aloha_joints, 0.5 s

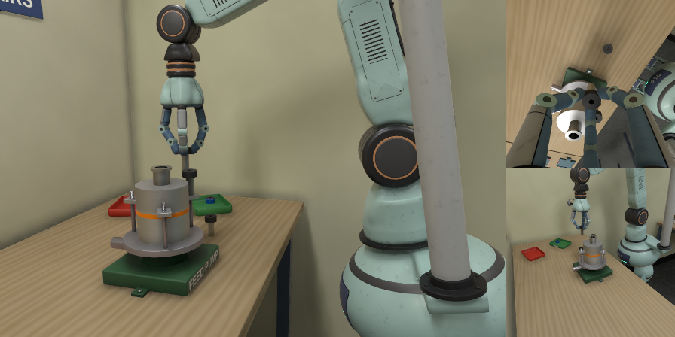R joints -4 -1 106 0 65 -168, 387 29 226, -1 1 -100, -99 13 1, 22, tips 0 -18 147, 17 10 146, -17 10 146. Torso joints 165. Base. Camera 26 799 356, 25 -95 -20, -97 -26 0
[-0.074, -0.024, 1.852, -0.006, 1.129, -2.937, 0.16, 0.000, -0.018, 0.147, 0.017, 0.010, 0.146, -0.017, 0.010, 0.146, 0.165, 0.000, 0.000, 0.000]

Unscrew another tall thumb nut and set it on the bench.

[0.150, 0.133, 1.908, 0.037, 0.916, -2.892, 0.05, 0.000, -0.002, 0.138, -0.003, -0.004, 0.134, 0.001, -0.001, 0.136, 0.165, 0.000, 0.000, 0.000]
